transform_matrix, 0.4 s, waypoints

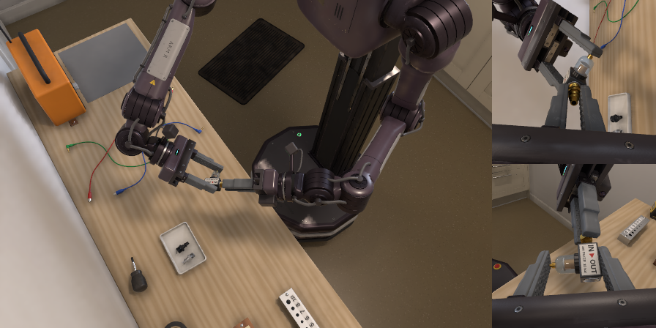R 523 124 174, -56 72 -40, 69 68 25, 54. L 506 163 183, 73 -64 -24, -30 3 -95, 13. Camera 709 526 1088, -26 -38 -89, -83 56 1
right matrix: -0.456 0.688 -0.564 0.523 0.132 0.679 0.722 0.124 0.880 0.255 -0.401 0.174; gripper: 0.054
left matrix: -0.621 -0.296 0.726 0.506 -0.765 0.028 -0.643 0.163 0.170 -0.955 -0.244 0.183; gripper: 0.013

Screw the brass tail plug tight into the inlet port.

right matrix: -0.456 0.689 -0.564 0.523 0.133 0.679 0.722 0.125 0.880 0.255 -0.401 0.174; gripper: 0.045
left matrix: -0.630 0.278 0.725 0.506 -0.477 0.598 -0.644 0.163 -0.612 -0.752 -0.244 0.183; gripper: 0.001
